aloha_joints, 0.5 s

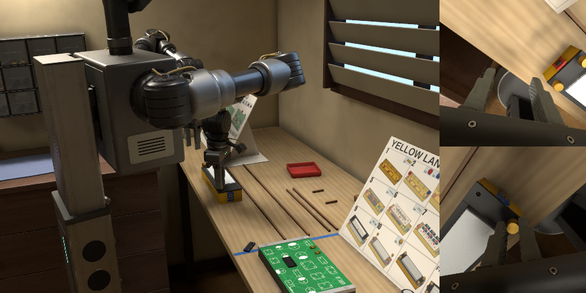R joints 93 -7 -110 120 -71 -8 84, 321 2 839, 0 0 -100, -74 -68 0, 17. L joints 103 48 -118 137 -71 -7 8, 369 303 881, 0 0 -100, 21 -98 0, 47. Torso joints 709. Base. Camera -287 -1177 1415, 44 84 -32, 88 -48 -6
[1.804, 0.829, -2.055, 2.393, -1.244, -0.116, 0.144, 0.43, 1.622, -0.130, -1.916, 2.102, -1.239, -0.132, 1.460, 0.15, 0.709, 0.000, 0.000, 0.000]

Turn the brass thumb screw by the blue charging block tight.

[1.786, 0.827, -2.060, 2.384, -1.238, -0.134, 0.137, 0.43, 1.608, -0.128, -1.929, 2.097, -1.230, -0.152, 2.672, 0.00, 0.716, 0.000, 0.000, -0.001]
